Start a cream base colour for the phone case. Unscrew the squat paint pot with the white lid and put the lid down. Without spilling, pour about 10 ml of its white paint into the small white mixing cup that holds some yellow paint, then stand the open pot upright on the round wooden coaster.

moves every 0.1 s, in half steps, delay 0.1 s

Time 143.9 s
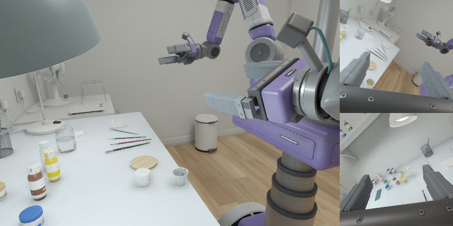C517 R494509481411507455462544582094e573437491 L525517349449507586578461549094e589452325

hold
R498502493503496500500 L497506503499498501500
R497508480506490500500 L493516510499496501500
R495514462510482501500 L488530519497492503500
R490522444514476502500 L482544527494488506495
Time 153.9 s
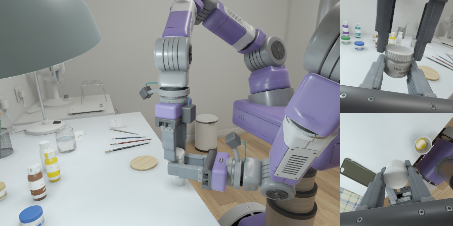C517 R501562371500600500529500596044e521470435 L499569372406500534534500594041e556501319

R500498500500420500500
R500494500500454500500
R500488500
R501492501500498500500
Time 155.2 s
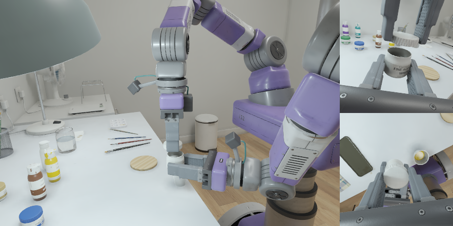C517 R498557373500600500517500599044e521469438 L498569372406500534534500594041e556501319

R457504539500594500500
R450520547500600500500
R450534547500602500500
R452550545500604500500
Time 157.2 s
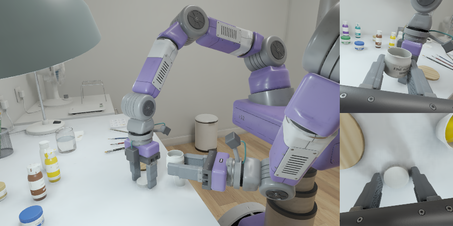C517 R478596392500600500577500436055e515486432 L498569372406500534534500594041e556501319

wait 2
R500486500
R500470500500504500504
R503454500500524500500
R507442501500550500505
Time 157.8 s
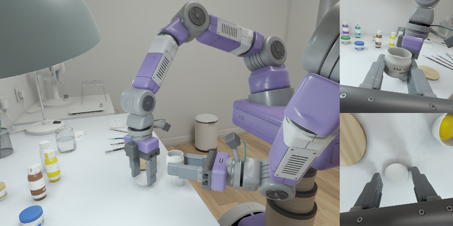C517 R478590392500600500572500431055e516481432 L498569372406500534534500594041e556501319

R511428500500574500500
R517420497500592500500
R523420497500602500500
R527426495499604499500e542440496
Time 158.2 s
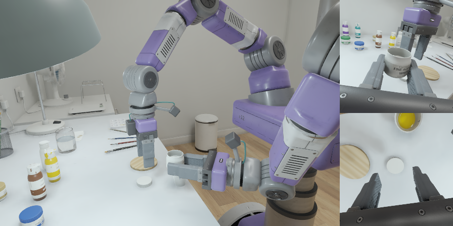C517 R482571392499600500505500400060e525467431 L498569372406500534534500594041e556501319

R529434492490604499500
R532442489480602501500
R533450482467598499500
R533458476456594497500
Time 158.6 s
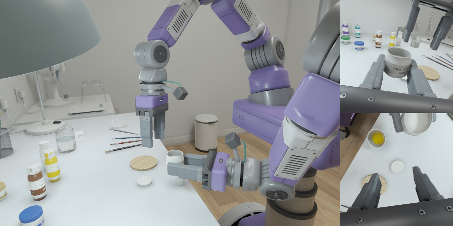C517 R489560389495599486442486420060e535454434 L498569372406500534534500594041e556501319

R533468476447590492500
R533476474443586487500
R532484475447576483500
R532490475451568479500
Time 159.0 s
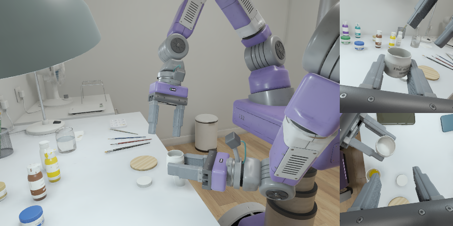C517 R496555383484588454406473480060e537447448 L498569372406500534534500594041e556501319

R528496477457562473500
R526502478465556470500
R522506480474544472500
R518508484484530479500
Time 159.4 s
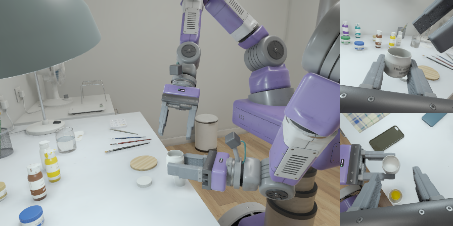C517 R502555379478577440404493526060e529454462 L498569372406500534534500594041e556501319

R511506491491518486500
hold
hold
R500502497
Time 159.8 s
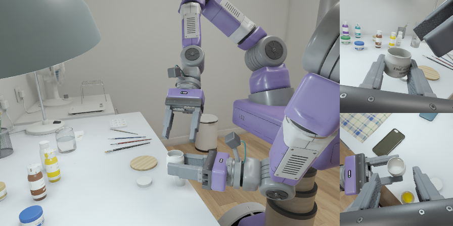C517 R503556378478576439406500534060e527457464 L498569372406500534534500594041e556501319

R497512492
R494522483500500500496
R491534472
R488542466500500500493
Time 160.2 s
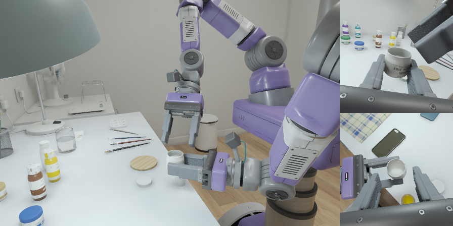C517 R502562373478576439406500534053e523461460 L498569372406500534534500594041e556501319

R489538471
R492526479
R495512490
R500504497
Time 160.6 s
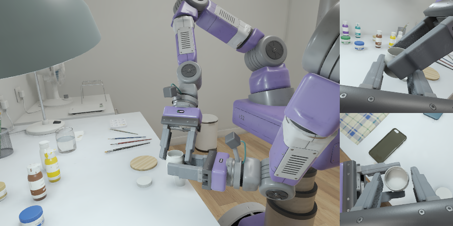C517 R500566369478576439406500534053e519467456 L498569372406500534534500594041e556501319

hold
R500500500500500500485
hold
hold
hold
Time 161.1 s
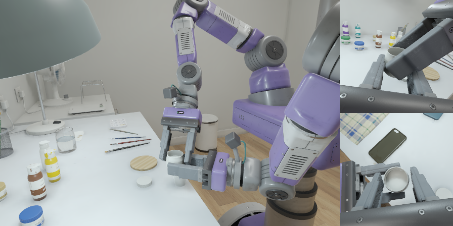C517 R500567369478576439406500534040e519467456 L498569372406500534534500594041e556501319

hold
hold
L500500500500500500515
hold
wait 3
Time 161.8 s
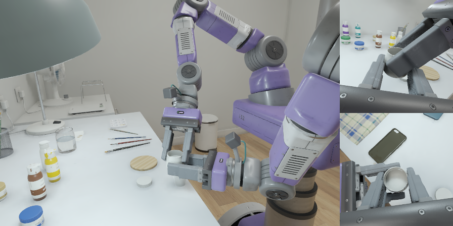C517 R500567369478576439406500534040e519467456 L498569372406500534534500594056e556501319

hold
R494500503 L504500498500500500505
R485500507 L514498494
R475500520500498500500 L529496489500500500510
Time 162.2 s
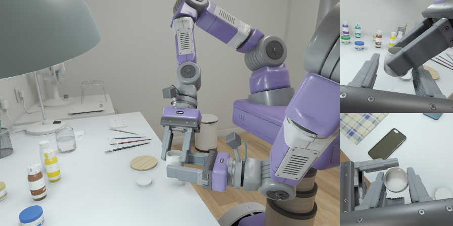C517 R499567370478576439406500534040e519467457 L500569371406500534534500594061e556501318

R470502535500496500500 L541494486
R480506553501492499500 L552490480500500500509
R505512568503488500500 L562482479
R524518567511488497500 L567474476
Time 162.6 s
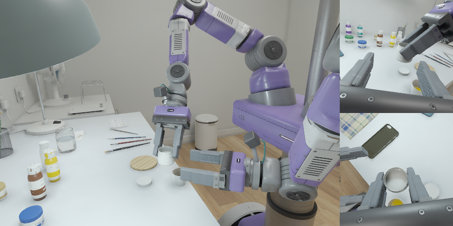C517 R496568381482577439404500528040e519468466 L511566367406500534534500594080e562499314

R530520556524490495500 L569472477
R529518542532490492500 L563470477
R526516533535492492500 L553472479
R519516529535494492500 L542476485
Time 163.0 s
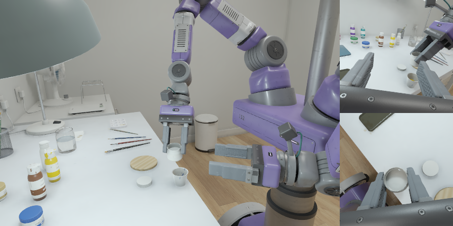C517 R502572391490589455402500521040e527457453 L524560362406500534534500594080e570493309

R515516525534496493500 L529484489
R513516521532498495500 L517490494
R512516517527498495500 L507496498
R507516513520500497500
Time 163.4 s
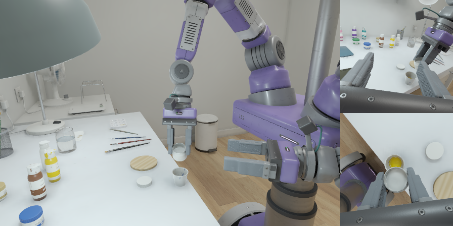C517 R505576396496597478402500519040e536453432 L529557361406500534534500594080e573491308

R505518510513500498500
R503514506508500500500
R501506501
hold
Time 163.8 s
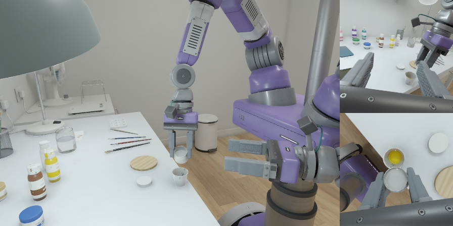C517 R506579397497598483402500519040e538455426 L529557361406500534534500594080e573491308

hold
hold
hold
hold
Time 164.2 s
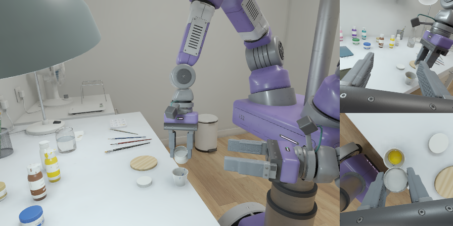C517 R506579397496598483402500519040e538455426 L529557361406500534534500594080e573491308

hold
hold
hold
R500500500504500498500
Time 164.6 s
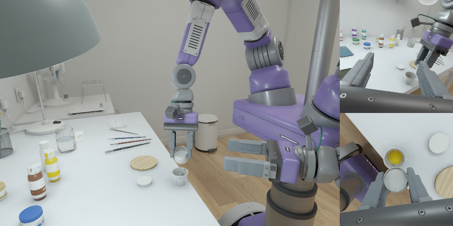C517 R506579397497598483402500519040e538455426 L529557361406500534534500594080e573491308

R500500500510500498500
R500502497517500497500
R500502494521500495500
R498504490527500495500
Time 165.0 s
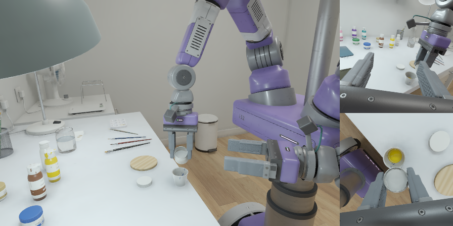C517 R506579397499600494402500519040e543457416 L529557361406500534534500594080e573491308

R498504490530500495500
R500504492532500495500
R498502496534500493500
R499502499534500493500
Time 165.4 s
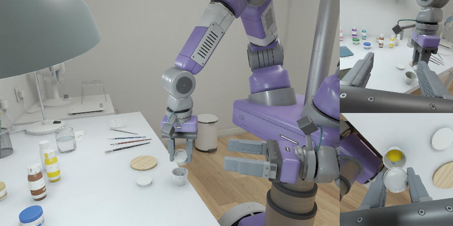C517 R506580395504598518402500519040e551467400 L529557361406500534534500594080e573491308

R500502500532500495500
R500502500530500495500
R500502500524500495500
R500502500517500497500
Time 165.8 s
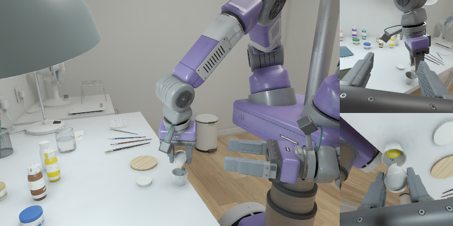C517 R505580395508592539402500519040e554477392 L529557361406500534534500594080e573491308

R500502500513500498500
hold
R500500500
hold
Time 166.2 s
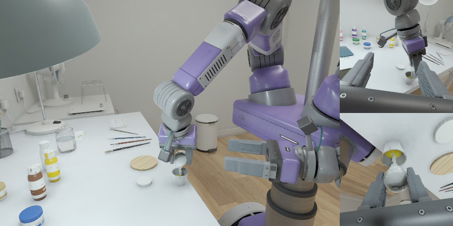C517 R506580395508589544402500519040e554480391 L529557361406500534534500594080e573491308

hold
hold
hold
hold
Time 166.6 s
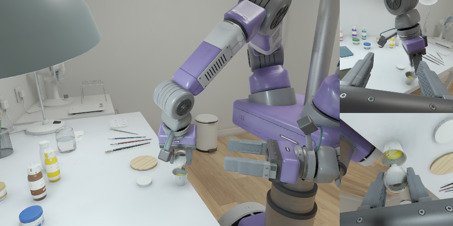C517 R506580395508589544402500519040e554480391 L529557361406500534534500594080e573491308

hold
hold
hold
R500500500490498502500
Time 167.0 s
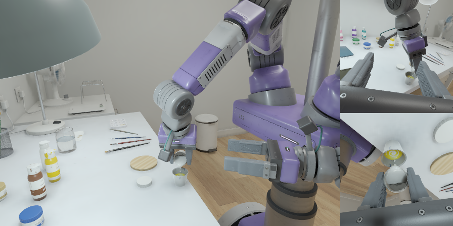C517 R505580395508589544402500519040e554480391 L529557361406500534534500594080e573491308

R500498500480498503500
R500496500470500505500
R500498500463502507500
R500498500461500507500
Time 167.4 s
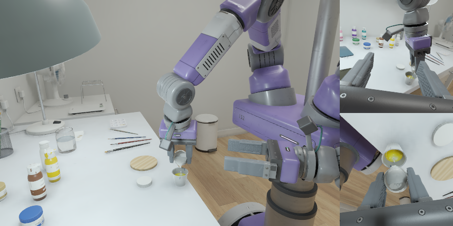C517 R505580395505597525402500519040e553470397 L529557361406500534534500594080e573491308

R500498500462500508500
R499498499469500506500
R499498499479500505500
R500500500490500502500
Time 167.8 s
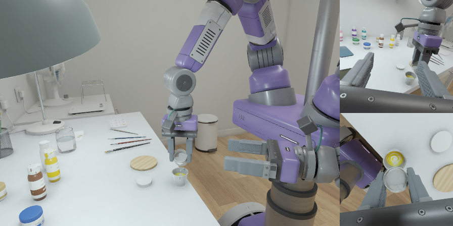C517 R505580395500600502402499519040e547460409 L529557361406500534534500594080e573491308

hold
hold
hold
hold
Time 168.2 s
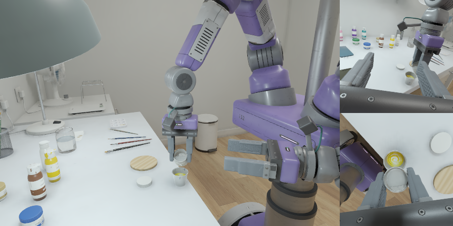C517 R505580395500600501402500519040e547460410 L529557361406500534534500594080e573491308

hold
hold
hold
hold
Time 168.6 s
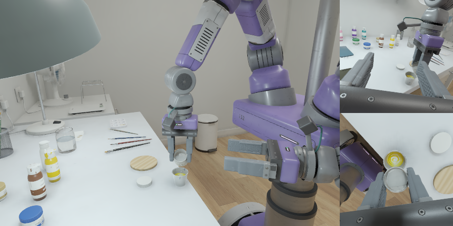C517 R505580395500600501402500519040e547460409 L529557361406500534534500594080e573491308

hold
R497494500493502502500
R494488500487504505500
R487486507480508506500
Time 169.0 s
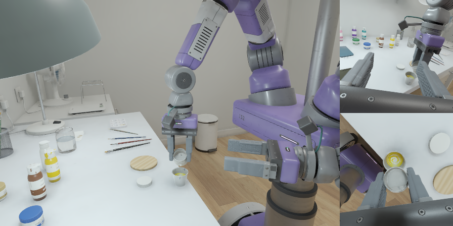C517 R505578395498600494402499521040e545458413 L529557361406500534534500594080e573491308

R479486513473510508500
R468488519466512509500
R461492527462514511500
R458494529465514511500
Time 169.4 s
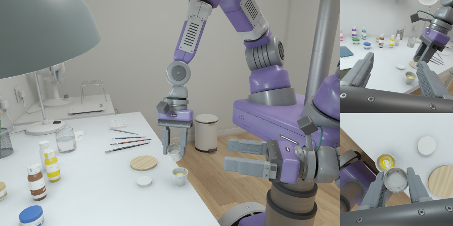C517 R499576399490596473404498529040e533454436 L529557361406500534534500594080e573491308

R461496529471512511500
R464500526475510509500
R464502529473510508500
R457506534473510508500
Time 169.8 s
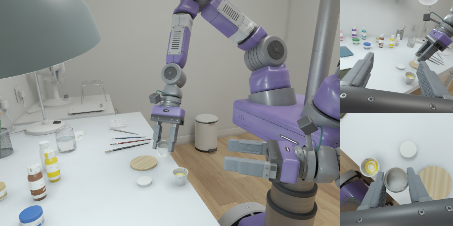C517 R490576405480587455407498537040e523462466 L529557361406500534534500594080e573491308

R453512538472512509500 L500500500
R452518540475510509500
R449528545483506506500
R454540542492502503500
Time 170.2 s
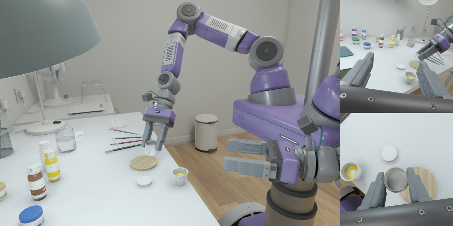C517 R480580414472578443410499544040e520478491 L529557361406500534534500594080e573491308

R468546531497502500500
R482544519
R490534510
R496524504
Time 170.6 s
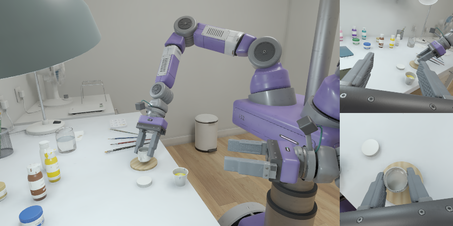C517 R475589419471577443410500544040e518488494 L529557361406500534534500594080e573491308

hold
R500502500
hold
hold
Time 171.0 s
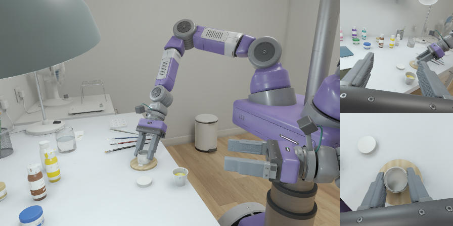C517 R475590419471577443410500544040e518489494 L529557361406500534534500594080e573491308

hold
hold
hold
hold
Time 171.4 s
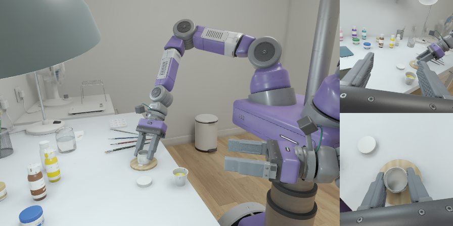C517 R475590419471577443410500544040e518489494 L529557361406500534534500594080e573491308

R500500500500500500515
hold
hold
hold
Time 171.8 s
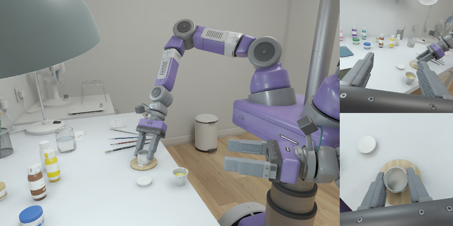C517 R475590419471577443410500544052e518489494 L529557361406500534534500594080e573491308

hold
hold
R500500500500500500506
R503494506
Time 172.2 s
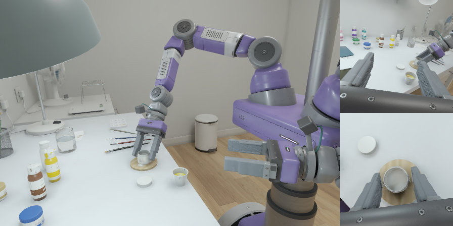C517 R475590419471577443410500544061e518489494 L529557361406500534534500594080e573491308

R506486511500500500511
R509470517
R513456524500500500508
R514442529
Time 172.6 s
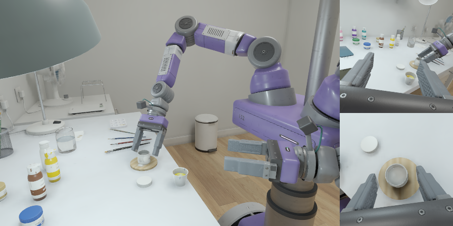C517 R476584422471577443410500545080e522483497 L529557361406500534534500594080e573491308

R515430531
R513430527
R510438521
R507452515
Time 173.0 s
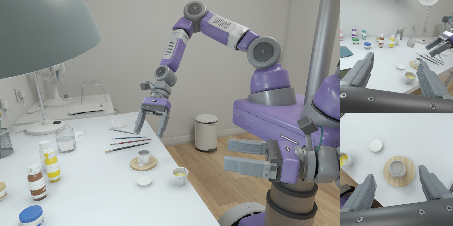C517 R479569428471577443410499545080e530469498 L529557361406500534534500594080e573491308

R505466510
R502482504
hold
R500500500
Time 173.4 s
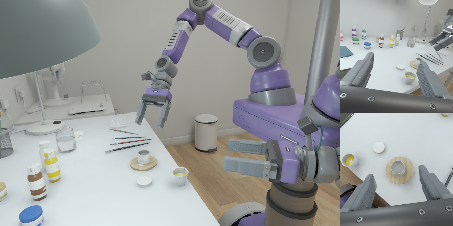C517 R480565429471577443410500545080e534464498 L529557361406500534534500594080e573491308

hold
hold
hold
hold
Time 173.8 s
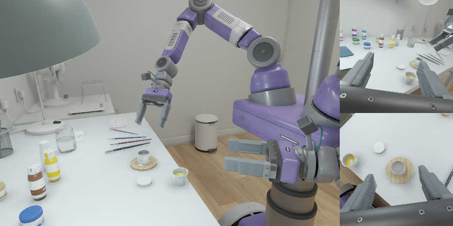C517 R480565429471577443410500544080e534464498 L529557361406500534534500594080e573491308

hold
hold
hold
hold
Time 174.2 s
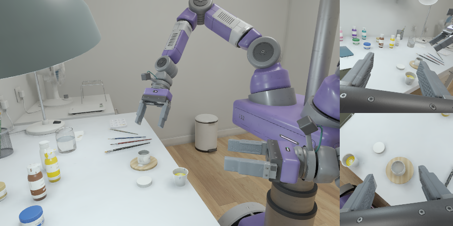C517 R480565429471577443410500544080e534464498 L529557361406500534534500594080e573491308

hold
hold
hold
hold
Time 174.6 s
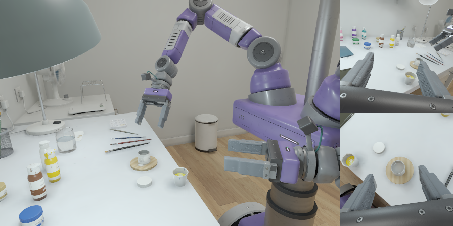C517 R480565429471577443410500544080e534464498 L529557361406500534534500594080e573491308

hold
hold
hold
hold
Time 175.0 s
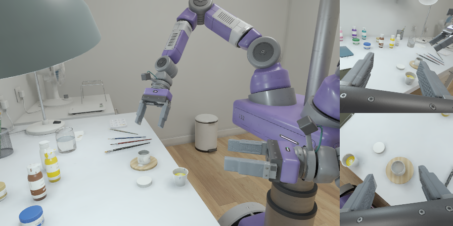C517 R480565429471577443410500544080e534464498 L529557361406500534534500594080e573491308

done
